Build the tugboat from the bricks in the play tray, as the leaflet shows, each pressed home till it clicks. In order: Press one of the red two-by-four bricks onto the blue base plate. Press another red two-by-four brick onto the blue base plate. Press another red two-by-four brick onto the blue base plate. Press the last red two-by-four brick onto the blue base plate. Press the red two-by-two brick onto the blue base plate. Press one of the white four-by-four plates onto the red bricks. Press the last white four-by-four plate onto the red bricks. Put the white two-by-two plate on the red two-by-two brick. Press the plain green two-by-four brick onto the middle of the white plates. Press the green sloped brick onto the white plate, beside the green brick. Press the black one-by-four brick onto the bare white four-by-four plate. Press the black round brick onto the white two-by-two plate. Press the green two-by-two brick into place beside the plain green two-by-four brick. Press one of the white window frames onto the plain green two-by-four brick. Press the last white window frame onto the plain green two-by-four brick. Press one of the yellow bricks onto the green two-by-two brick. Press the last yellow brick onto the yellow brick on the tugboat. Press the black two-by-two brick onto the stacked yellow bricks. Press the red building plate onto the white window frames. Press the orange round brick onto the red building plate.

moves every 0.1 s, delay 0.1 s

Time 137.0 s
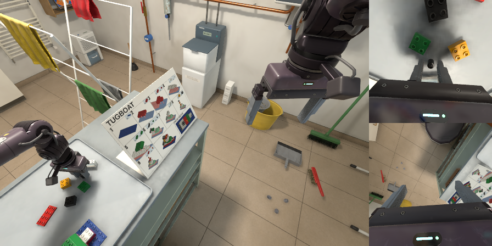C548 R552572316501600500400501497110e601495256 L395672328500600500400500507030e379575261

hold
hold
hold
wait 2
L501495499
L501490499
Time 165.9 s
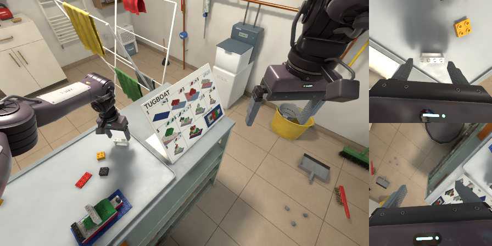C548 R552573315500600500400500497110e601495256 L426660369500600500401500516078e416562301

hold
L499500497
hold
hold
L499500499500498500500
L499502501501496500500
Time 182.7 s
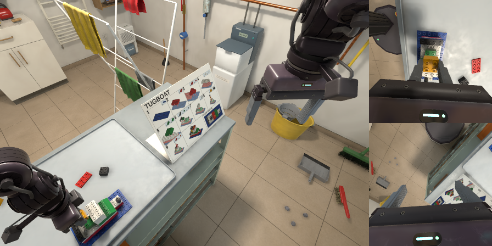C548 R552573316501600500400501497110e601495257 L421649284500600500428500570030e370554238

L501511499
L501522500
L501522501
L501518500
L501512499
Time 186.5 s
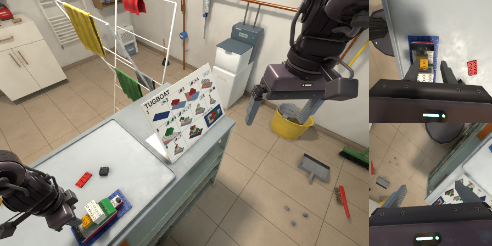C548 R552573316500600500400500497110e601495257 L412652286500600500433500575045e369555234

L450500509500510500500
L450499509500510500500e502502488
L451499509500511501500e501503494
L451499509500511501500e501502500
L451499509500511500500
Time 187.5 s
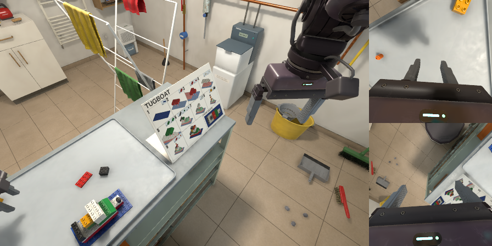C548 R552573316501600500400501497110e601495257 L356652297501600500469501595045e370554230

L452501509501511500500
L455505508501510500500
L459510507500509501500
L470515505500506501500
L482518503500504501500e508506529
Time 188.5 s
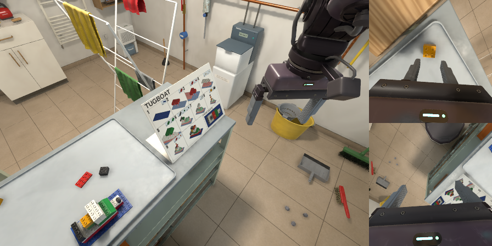C548 R553573316501600500400501497110e601495256 L327662303500600500490500600045e373558255

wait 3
L502499499
hold
L502499499
hold
hold
B500501500
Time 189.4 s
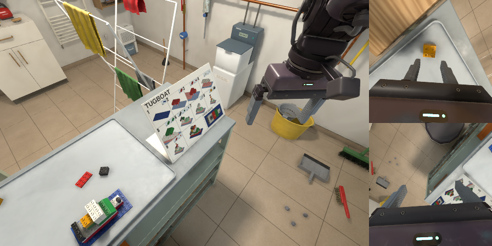C548 R553573316501600500400501497110e601495256 L327662303500600500490500600045e373558255

B498505500
B496511500
B495513501
hold
hold
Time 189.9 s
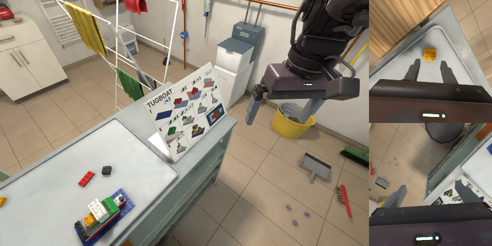C548 R552573316500600500400500497110e601495256 L326662303500600500490500600045e373558254

hold
hold
hold
hold
hold
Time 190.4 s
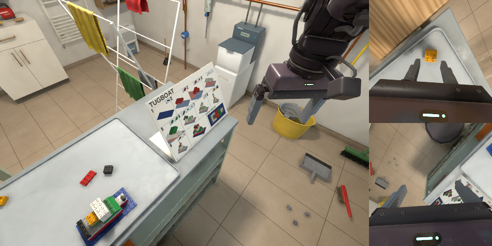C548 R553573316500600500400500497110e601495256 L327662303500600500490500600045e372558254

hold
hold
hold
R503500499
hold
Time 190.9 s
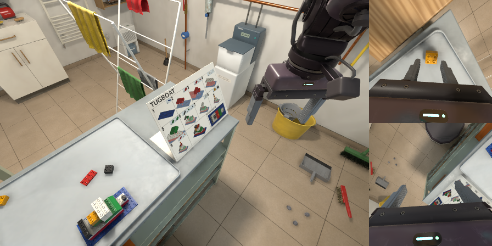C548 R553573316501600500400501497110e602495256 L327662303500600500490500600045e374558255

hold
hold
hold
L501502499
L501506499
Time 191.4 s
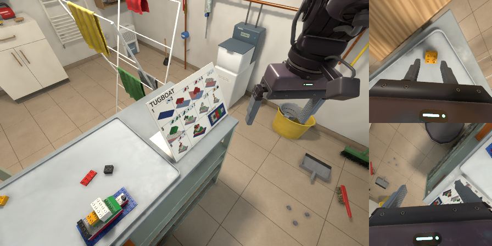C548 R552573316501600500400501497110e601495256 L327662303500600500490500600045e374558255

L501512500
L501516500
L501516499
L501513499
L501508499
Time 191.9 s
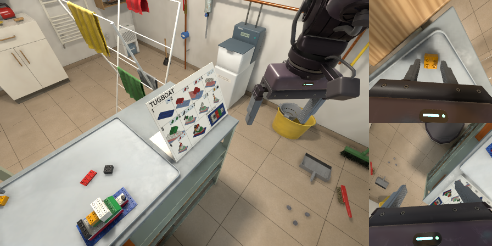C548 R552573316501600500400501497110e601495256 L327670303500600500490501600045e375562258

L501504499
hold
hold
hold
L501499499501500500460
L501499499500500500460
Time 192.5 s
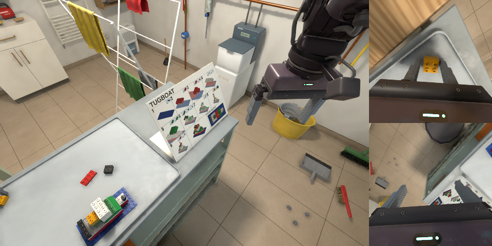C548 R552573316501600500400501497110e601495256 L327673303500600500490500600045e376564260

L501499498500500500460
L502498499500500501461
hold
hold
hold
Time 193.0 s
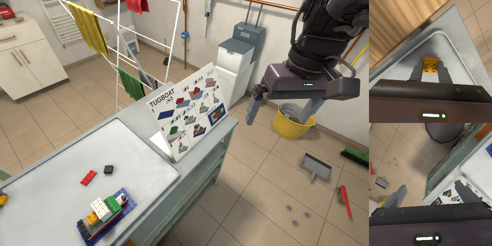C548 R552573316501600500400501497110e601495256 L327673303500600500490500600031e376564259

hold
L501495499
L501489499
L503479498
L505466497
L511456496500498499500
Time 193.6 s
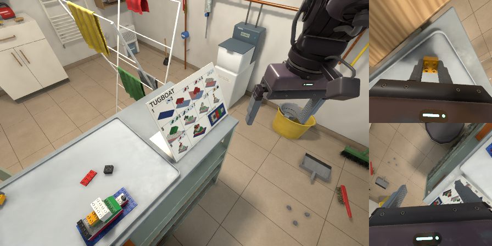C548 R552573316501600500400501497110e601495256 L327668303499600500490500600030e374561256

L520453495500496499500
L532460493500494500500
L544473491500491500500
L552485490500490500500
L555494489499489499500
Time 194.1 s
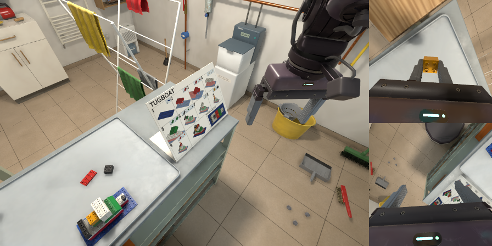C548 R552573316501600500400501497110e601495256 L340647301499600501481499598030e370554237

L555499489499489499500
L556501490500489499500
L556500489500489499500e502503489
L556500488500489499500e501503494
L556499489500489500500e501502498
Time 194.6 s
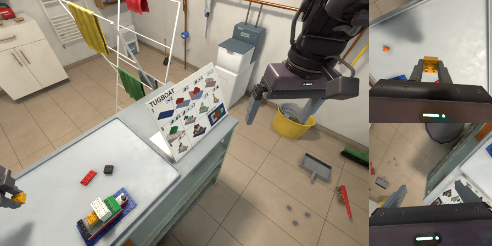C548 R552573316501600500400501497110e601495256 L370646295499600500461500592030e370555225

L555499489500489500500e500501504
L555500489500489499500
L555500489500489499500
L554500489500489499500
L552499490500489499500
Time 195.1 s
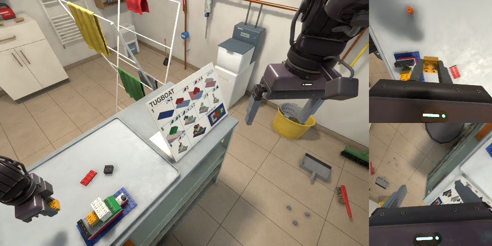C548 R552573316501600500400501497110e601495257 L401646290499600500442499581030e370555227

L546500491500491500500
L539502492500493500500
L527504494500494499500
L515505497
L507505498500499500500
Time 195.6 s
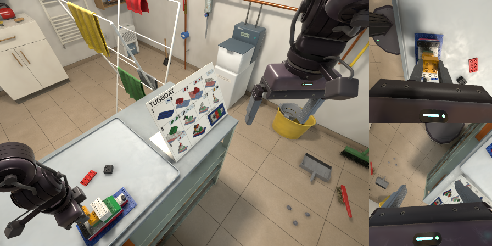C548 R552573316501600500400501497110e601495257 L423647286500600500430499571030e370554242

L502502498500499500500
hold
hold
hold
hold
hold
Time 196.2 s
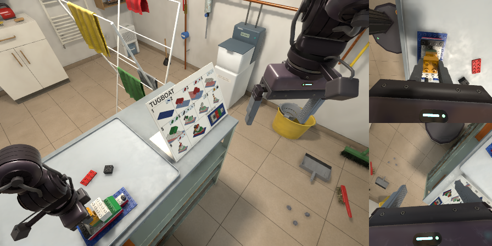C548 R552573316501600500400501497110e601495257 L425649285500600500429500570030e370554244

L500500500
hold
hold
hold
L500505500
L500510500
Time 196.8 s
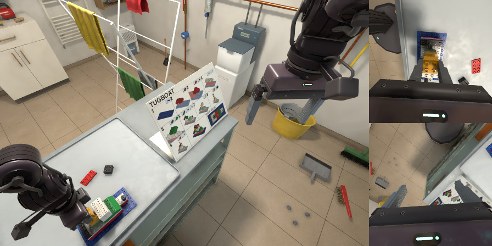C548 R552573316501600500400501497110e601495257 L425649286500600500429500570030e370554244

L501511500
L501509499
L501507499
L501505499
L504502499
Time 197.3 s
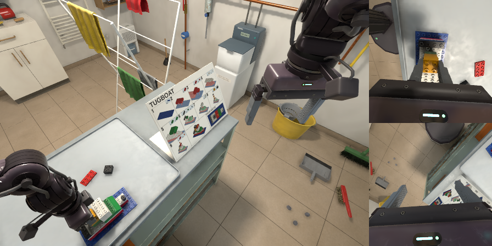C548 R552573316501600500400501497110e601495257 L425655286500600500429500570030e371555246

L506501499
L502501502
L497501504
L498501500
L502502495
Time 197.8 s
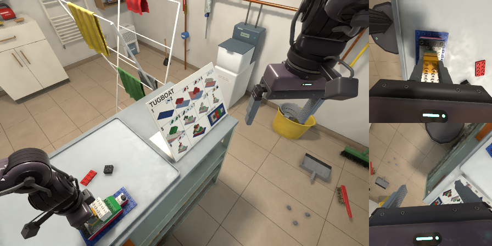C548 R552573316500600500400500497110e601495257 L425655287500600500429500570030e371555248

L502507497
L500510498e503499508
L500508499
hold
L500504499
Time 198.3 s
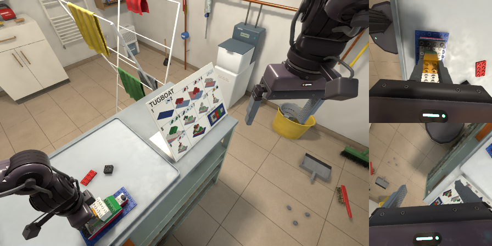C548 R552573316500600500400500497110e600495257 L425656287500600501429499570030e371555249

L500501499
L500500499
hold
hold
hold
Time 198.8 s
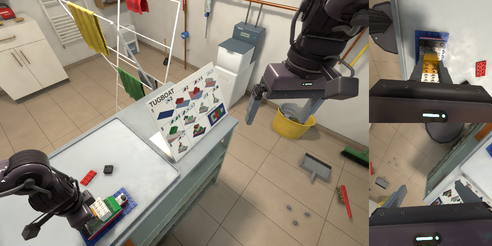C548 R552573316501600500400501497110e601495257 L425655286500600500429500570030e371554248

L500500499500500500515
hold
hold
hold
hold
hold
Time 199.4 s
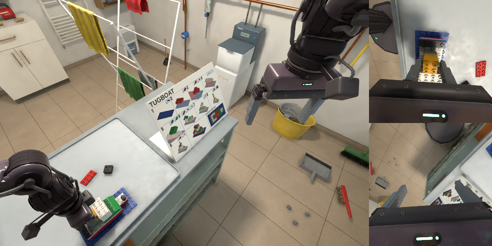C548 R552573316501600500400501497110e601495257 L425656286500600500429500570046e371554248

hold
hold
L501497499
L501493499
L500489499
L499483503500502500500
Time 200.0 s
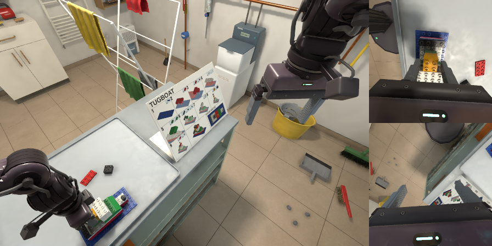C548 R552573316501600500400501497110e601495256 L425654286500600500429500570045e371554247

L499479510500505500500
L498486523500510500500
L497496536500515501500
L496500540500517501500
L496500541500518500500
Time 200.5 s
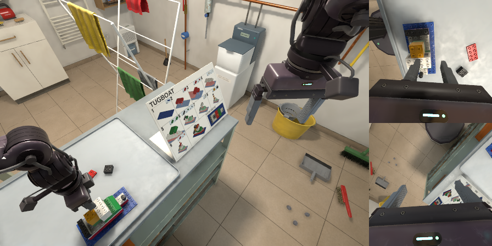C548 R552573316501600500400501497110e601495257 L424648299500600500443500582045e372552252

L496499539500518500500e512493530
L496500538500517500500
L495502539501517500500
L495507539501517500500
L496513538500516500500
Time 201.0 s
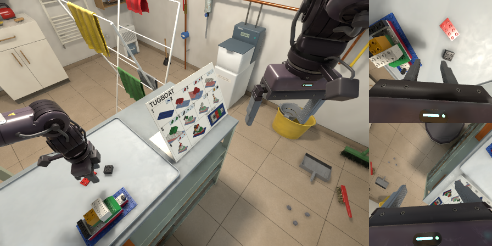C548 R552573316501600500400501497110e601495256 L421649322500600500474500596045e378550267

L497519534500514500500
L498523522501510501500
L498523511501506501500e512506516
L499517504501503500500
L500510501
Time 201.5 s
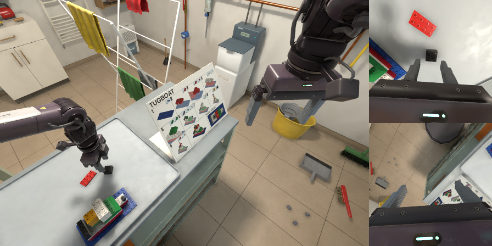C548 R552573315501600500400501497110e601495256 L419661335500600499494501600045e386553279

L500504499
hold
hold
hold
L501503499
L501507499
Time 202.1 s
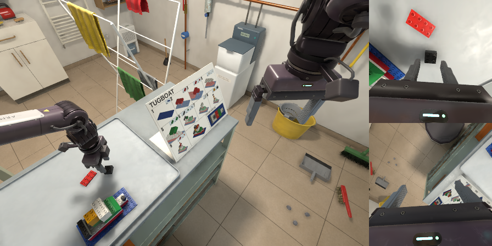C548 R552573316500600500400500497110e601495256 L419663335500600500494500600045e387554281

L501513499
L501517499
L500517499
L500514500
L500509499
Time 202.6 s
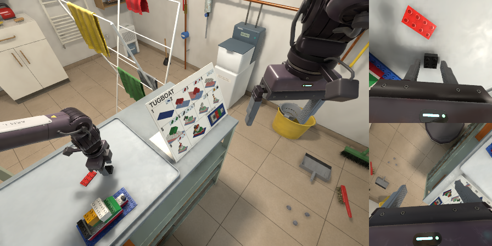C548 R552573315501600500400501497110e601495256 L419670336500600500494500600045e389558282

L501505499
hold
hold
hold
hold
L500499499500500500460
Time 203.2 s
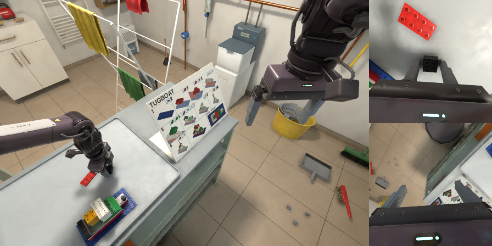C548 R552573315500600500400500497110e601495256 L419673336500600500494500600045e390560283

L500499499500500500460
L500499499500500500460
hold
L501499499500500500469
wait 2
L500499498
L500497498
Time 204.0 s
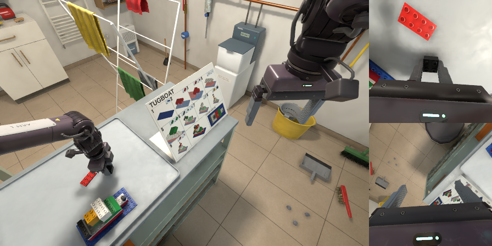C548 R552573315501600500400501497110e601495256 L420673336500600500494500600030e390560283

L500493499
L500487499
L501474497500499500500
L501462495500498500500
L502455488500496500500e488480486
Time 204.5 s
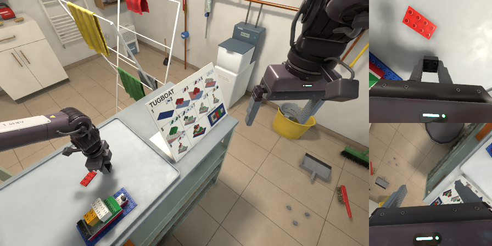C548 R552573315501600500400501497110e601495256 L419667335500600500493500600030e388557281

Re498501503 L503454479500492500500e487481482
L504462469500487500500e484488476
L505474461499484500500e484494474
L505486457499482500500
L505496456499482500500
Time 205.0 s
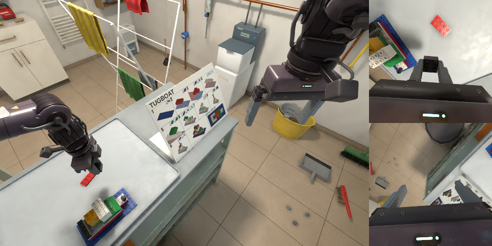C548 R552573316500600500400500497110e601495256 L421646322500600501475499597030e379549268

L506499456499482500500
L506500457500482500500
L506500458500482500500
L505500460500483500500
L505501466500486500500
